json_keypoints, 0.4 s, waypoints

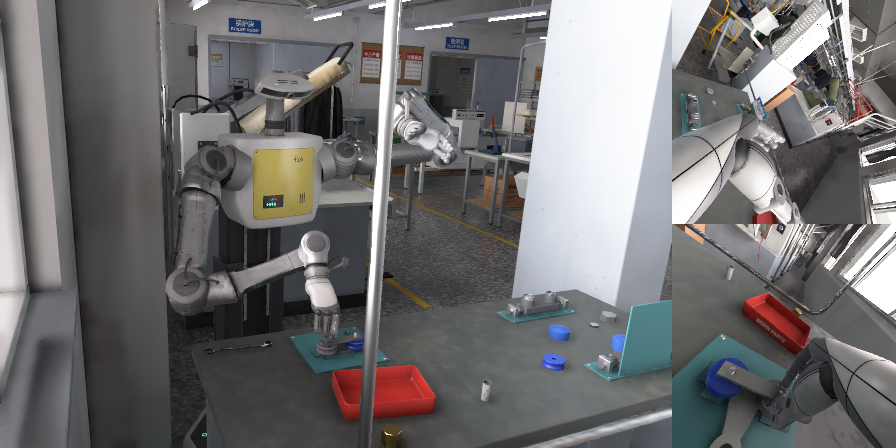R 551 -119 50, 0 0 -100, 94 -34 0, 5, tips 17 35 122, 18 67 124, 7 47 80, -11 44 71. L 503 232 523, 70 -70 -15, -64 -70 31, 104, tips 9 10 133, 25 -112 135, 7 -113 135, -11 -113 131. Camera 1575 -855 678, -78 57 -25, 58 81 4
{"right": {"points": [551.6, -118.4, 169.9, 539.4, -114.2, 49.9, 563.0, -122.8, 49.9], "thumb": [17.2, 35.4, 122.4], "index": [18.2, 66.7, 124.3], "middle": [6.7, 46.6, 79.6], "ring": [-10.6, 43.6, 70.8]}, "left": {"points": [419.5, 316.0, 540.8, 463.6, 188.4, 542.1, 542.7, 275.4, 503.5], "thumb": [8.8, 9.9, 133.1], "index": [24.9, -112.5, 134.8], "middle": [6.5, -112.5, 135.3], "ring": [-11.4, -113.3, 131.3]}}

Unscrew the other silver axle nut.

{"right": {"points": [552.4, -118.0, 169.4, 542.4, -115.1, 49.4, 561.3, -121.6, 49.3], "thumb": [18.6, 43.4, 122.4], "index": [18.9, 63.7, 123.5], "middle": [6.6, 47.2, 79.2], "ring": [-10.6, 43.0, 70.2]}, "left": {"points": [419.5, 316.4, 540.7, 463.7, 188.8, 541.9, 542.8, 275.8, 503.6]}}
